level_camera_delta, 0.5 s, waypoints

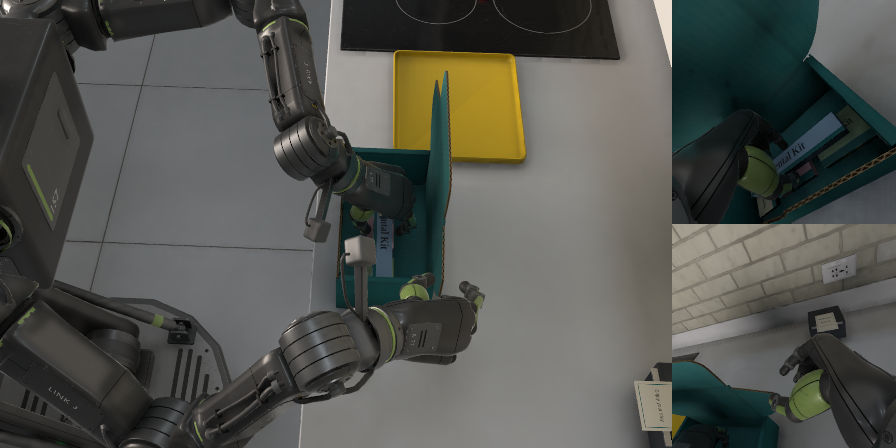R 132 829 511, 21 57 79, 97 0 -25, 15, tips 15 25 124, 15 68 125, 7 43 74, -10 40 66, -22 39 59. L 73 989 705, 1 98 18, -100 1 5, 20, tips 14 -22 125, 15 -71 125, 7 -44 67, -10 -42 59, -22 -41 53. Base. Camera 1023, 0 81 59, 100 0 0

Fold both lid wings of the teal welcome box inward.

R500500499500501501500t500500500i500500500m500500500r500500499l500500500 L492420524482497499493t500496500i500503500m499500508r500502507l501502506 B500499500
